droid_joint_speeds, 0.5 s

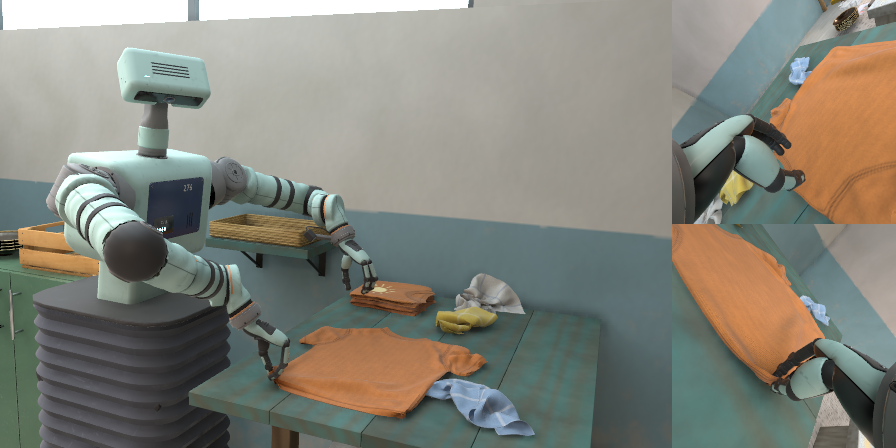R joints 77 49 -98 127 47 -83 123, 399 -83 827, 0 0 -100, 97 26 0, 0, tips 12 36 104, 19 46 105, 3 38 105. L joints 39 72 -36 131 71 -85 80, 442 239 931, 0 0 -100, -99 17 0, 32, tips 13 -17 104, 18 -61 105, 3 -62 105. Torso joints 247. Base. Camera 981 -1110 1324, -40 90 -16, 91 41 3

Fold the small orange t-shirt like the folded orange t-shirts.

[-0.05, -0.03, -0.02, -0.05, -0.06, 0.03, 0.00, 1.00, 0.000, 0.000, 0.000, 0.000, 0.000, 0.000, 0.000, 0.000, 0.000, -0.04, -0.03, -0.03, -0.02, -0.07, 0.03, -0.02, 0.60, 0.000, 0.000, 0.000, 0.000, 0.000, 0.000, 0.000, 0.000, 0.000, 0.017, 0.000, 0.000, 0.000]
